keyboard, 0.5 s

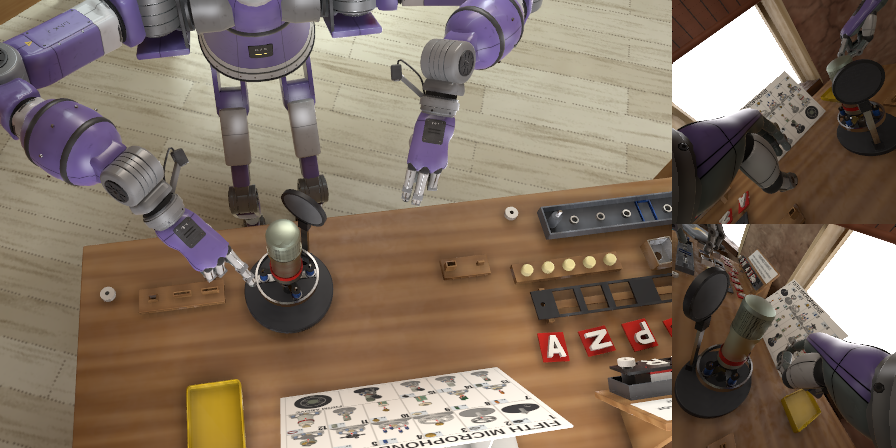R -175 938 403, 8 99 -8, 78 -11 -61, 0, tips 33 78 95, 29 110 122, 5 40 64, -10 38 59. L 161 904 550, -4 98 -20, 18 21 96, 34, tips 15 -22 124, 24 -71 126, 6 -72 125, -10 -40 66. Base. Camera 1147, 2 89 46, 100 -3 0

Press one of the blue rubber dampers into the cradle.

R> a87 r21 w44 k3 e20 l3
